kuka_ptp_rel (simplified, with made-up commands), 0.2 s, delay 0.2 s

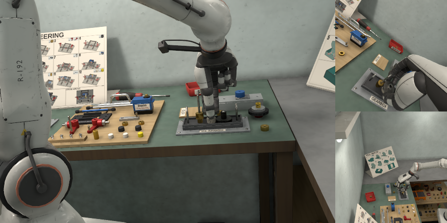R joints 36 2 115 29 50 -87, 541 -212 58, 2 0 -100, 98 19 2, 34, tips 22 37 176, 34 93 178, 8 93 178, -14 61 79, -31 59 72. Torso joints 409. Base. Camera -377 -433 400, 88 33 -34, 31 -94 -11

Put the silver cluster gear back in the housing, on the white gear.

PTP_REL {A1 -0.06, A2 0.26, A3 0.48, A4 0.72, A5 -0.69, A6 -0.48}
GRIP(19.2)
